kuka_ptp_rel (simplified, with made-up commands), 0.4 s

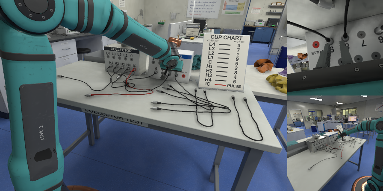R joints 26 2 111 49 25 -61, 772 -272 70, 79 -4 -61, 5 100 0, 23. Camera -182 -386 364, 86 26 -43, 30 -95 3

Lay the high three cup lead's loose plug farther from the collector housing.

PTP_REL {A1 -8.05, A2 -5.92, A3 1.06, A4 -30.24, A5 0.41, A6 36.82}
GRIP(26.7)
